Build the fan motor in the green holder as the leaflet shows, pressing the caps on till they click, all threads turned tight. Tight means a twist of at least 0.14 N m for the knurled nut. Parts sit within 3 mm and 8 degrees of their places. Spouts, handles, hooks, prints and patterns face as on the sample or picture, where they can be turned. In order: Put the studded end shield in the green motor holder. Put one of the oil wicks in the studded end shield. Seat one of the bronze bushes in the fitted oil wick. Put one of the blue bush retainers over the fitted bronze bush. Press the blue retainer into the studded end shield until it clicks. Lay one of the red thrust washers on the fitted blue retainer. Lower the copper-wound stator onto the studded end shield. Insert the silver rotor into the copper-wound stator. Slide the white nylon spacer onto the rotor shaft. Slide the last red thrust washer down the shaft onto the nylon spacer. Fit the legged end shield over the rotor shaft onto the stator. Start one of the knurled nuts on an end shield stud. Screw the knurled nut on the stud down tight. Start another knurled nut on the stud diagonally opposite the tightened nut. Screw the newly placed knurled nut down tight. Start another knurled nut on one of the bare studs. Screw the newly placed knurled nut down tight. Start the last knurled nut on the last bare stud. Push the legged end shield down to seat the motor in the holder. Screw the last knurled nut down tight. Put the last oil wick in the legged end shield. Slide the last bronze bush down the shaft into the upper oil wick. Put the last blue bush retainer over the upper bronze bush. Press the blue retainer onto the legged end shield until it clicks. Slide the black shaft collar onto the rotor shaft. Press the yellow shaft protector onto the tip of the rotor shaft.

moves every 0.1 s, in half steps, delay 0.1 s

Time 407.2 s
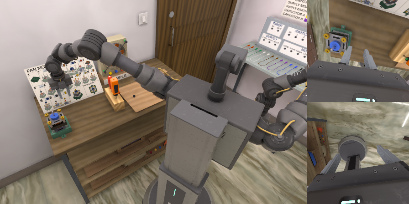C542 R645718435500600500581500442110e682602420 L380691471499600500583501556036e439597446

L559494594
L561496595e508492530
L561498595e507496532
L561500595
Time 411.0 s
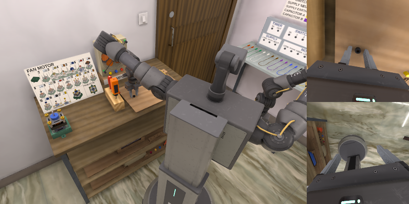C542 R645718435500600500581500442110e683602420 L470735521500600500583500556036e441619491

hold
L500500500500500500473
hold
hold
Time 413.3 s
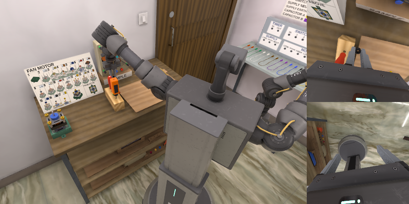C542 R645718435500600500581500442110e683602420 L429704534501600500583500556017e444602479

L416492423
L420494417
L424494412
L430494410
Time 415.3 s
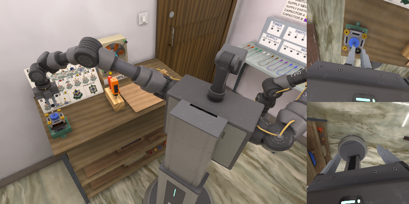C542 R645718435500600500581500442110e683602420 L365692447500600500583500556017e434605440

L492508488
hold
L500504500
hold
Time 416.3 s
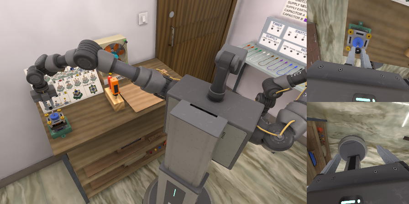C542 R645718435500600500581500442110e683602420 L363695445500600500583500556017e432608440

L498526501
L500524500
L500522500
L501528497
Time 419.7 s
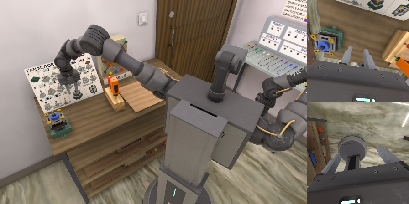C542 R645718435500600500581500442110e682602420 L389690481500600500583500556034e442593449

L571486583
L574484580
L577482576
L583482571
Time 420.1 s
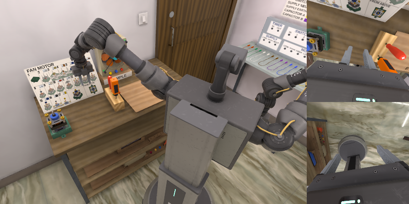C542 R645718435500600500581500442110e682602420 L404687498499600500583501556034e447588455

L588482567
L592484558
L600486550
L604494541e507496505
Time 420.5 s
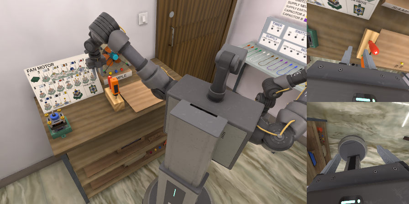C542 R645718435500600500581500442110e682602420 L423684512499600500583501556034e452584459

L605500534e483516497
L607510528e463536498
L606516522e454550511
L605524520e462550527
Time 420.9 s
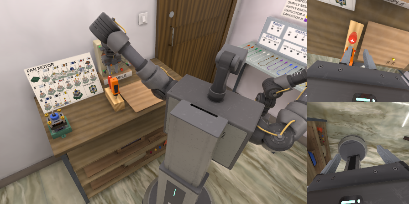C542 R645718435500600500581500442110e683602420 L442684518499600500583501556034e449587459

L605530520499500498500e482536544
L605536520
L603538521
L601544520
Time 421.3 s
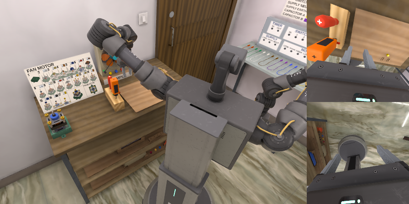C542 R645718435500600500581500442110e683602420 L464690522499600500583501556034e444595468

L598548519
L596550520
L595550523
L594552525
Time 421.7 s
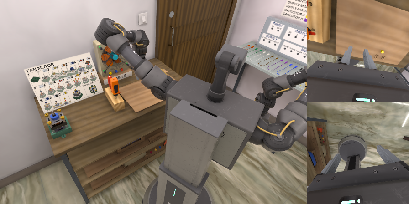C542 R645718435500600500581500442110e682602420 L484699526499600500583501556034e448601486

L594554525
L592556529e569524593
L589558528e581516585
L583556529e586514576
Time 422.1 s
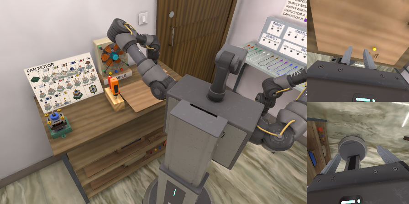C542 R645718435500600500581500442110e682602420 L506712533499600500583501556034e464609510

L575550526
L560542524
L546536518
L528526513
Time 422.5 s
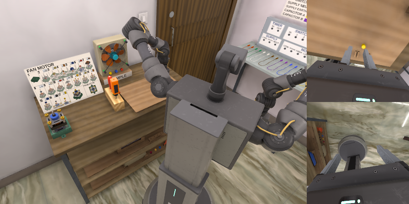C542 R645718435500600500581500442110e682602420 L521723537499600500583501556034e479612522

L515516508
L506506504
hold
L500500500
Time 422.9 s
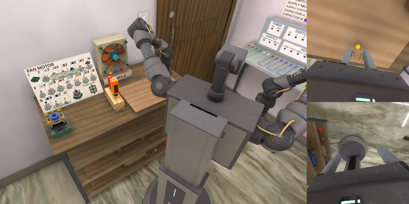C542 R645718435500600500581500442110e683602420 L524726539500600500583500556034e482613523

hold
hold
L500506500
L500516500
L500526500
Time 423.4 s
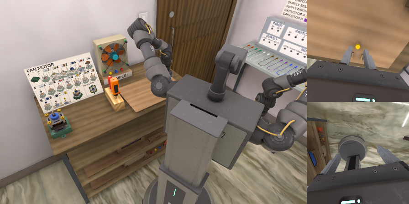C542 R645718435500600500581500442110e683602420 L524727539500600500583500556034e482613524

L500534500
L500530500
L500522500
L500514500
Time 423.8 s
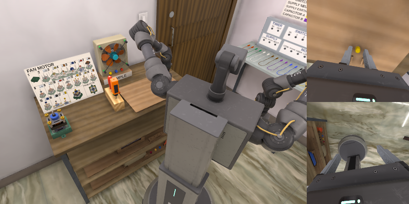C542 R645718435500600500581500442110e683602420 L524733539500600500583500556034e484618526

L499510498
L500506500
hold
hold
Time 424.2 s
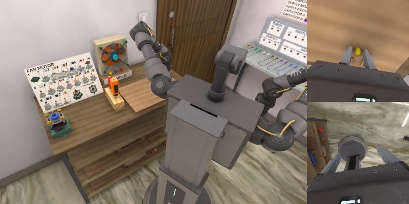C542 R645718435500600500581500442110e683602420 L524735539500600500583500556034e484619527

L501498497500500500473
hold
L500500500
hold
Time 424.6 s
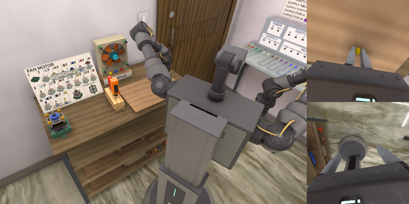C542 R645718435500600500581500442110e683602420 L524735539500600500583500556015e484619527

hold
hold
L496490497
L488478493
L470462483
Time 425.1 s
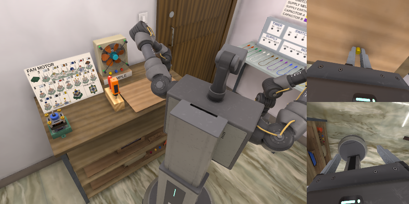C542 R645718435500600500581500442110e683602420 L523733538500600500583500556015e482617526

L451450472
L433438463
L423432460
L419432461e408476416
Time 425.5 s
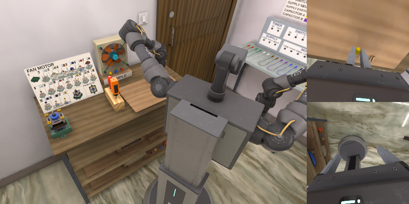C542 R645718435500600500581500442110e683602420 L510720532501600500583499556015e465613513

L418434464e425462410
L415434466e437454402
L409434468e446450393
L406434470e456450390
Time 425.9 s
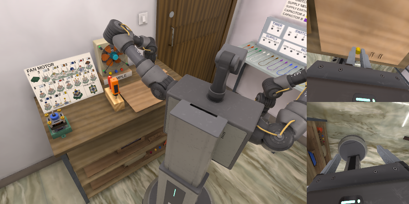C542 R645718435500600500581500441110e683602420 L493707525500600500583499556015e450605493

L403436474e467452391
L401438479e479456397
L400440482
L397444485
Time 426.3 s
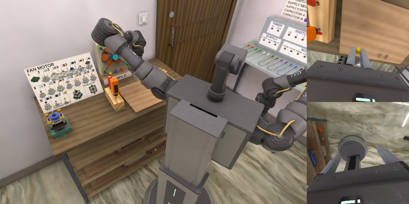C542 R645718435500600500581500442110e683602420 L473694520500600500583500556015e445596471

L395448489e490484429
L392456492e482502444
L390462493e479514457
L387474492
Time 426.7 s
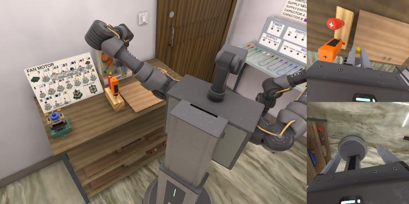C542 R645718435500600500581500442110e683602420 L450685518501600500583499556015e441596459

L387482490
L387490481
L389500473
L390508462
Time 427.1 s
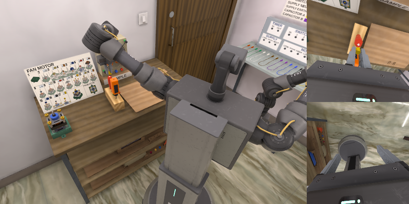C542 R645718435500600500581500442110e683602420 L430682515501600500583500556015e441596456

L396514450
L403516438
L409516431
L416514423
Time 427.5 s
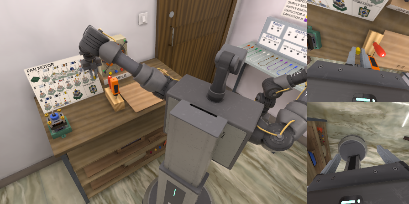C542 R645718435500600500581500442110e683602420 L409685504501600500583499556015e439598451

L421514418
L423514415
L426512411
L429510408
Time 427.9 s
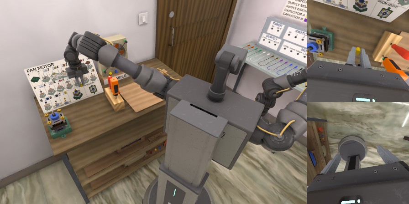C542 R645718435500600500581500442110e683602420 L392688487501600500583499556015e437600445

L432508406
L434506405
L435504407
L438504408
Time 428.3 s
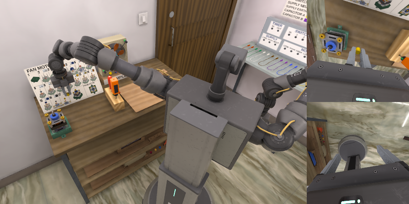C542 R645718435500600500581500442110e683602420 L376690465501600500583499556015e435604439

L442504408
L451504422
L460504435
L474506455
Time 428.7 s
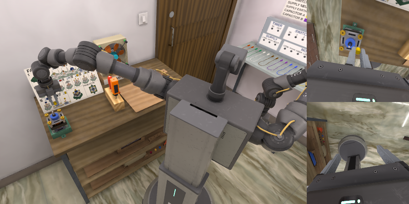C542 R645718435500600500581500442110e683602420 L367691450501600500583499556015e432608438

L484508472
L491508486
L497508495
hold
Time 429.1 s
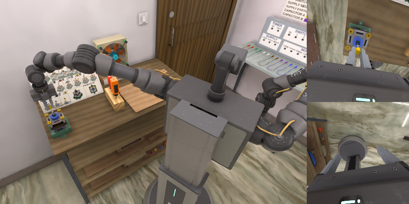C542 R645718435500600500581500442110e683602420 L363693445500600500583500556015e431612438

hold
hold
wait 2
L500508500
L500518500
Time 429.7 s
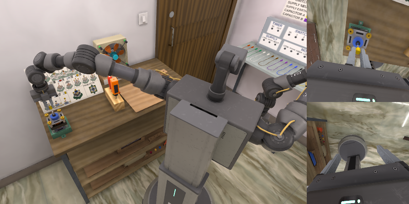C542 R645718435500600500581500442110e683602420 L363693445500600500583500556015e430612438

L500526500
L500526500
L500522500
L500518500
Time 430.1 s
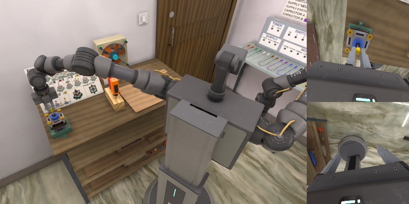C542 R645718435500600500581500442110e683602420 L363699445500600500583500556015e429615437

L500514500
L502514499
L502510499
L500508500
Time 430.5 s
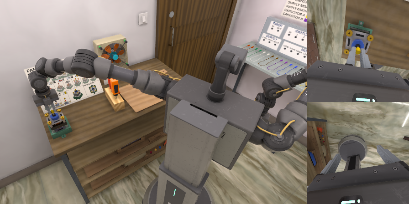C542 R645718435500600500581500442110e683602420 L364701445500600500583500556015e429616436

hold
L500502500
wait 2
L500506500
L500512500
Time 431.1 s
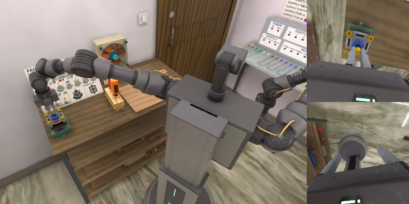C542 R645718435500600500581500442110e683602420 L363702445500600500583500556015e429616436

L500516500
L500520500
L500522500
L500522500
